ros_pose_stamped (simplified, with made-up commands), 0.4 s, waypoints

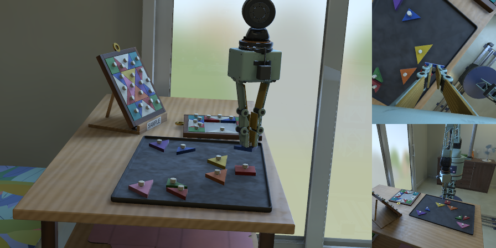R 753 37 848, 0 1 -100, -89 -45 -1, 13. Camera 863 1669 1293, 4 -97 -25, -100 -5 4
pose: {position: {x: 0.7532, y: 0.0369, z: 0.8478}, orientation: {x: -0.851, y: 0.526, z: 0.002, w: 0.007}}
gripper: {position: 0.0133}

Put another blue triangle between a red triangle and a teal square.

pose: {position: {x: 0.7529, y: -0.1142, z: 0.8475}, orientation: {x: -0.707, y: 0.708, z: 0.001, w: 0.002}}
gripper: {position: 0.0088}
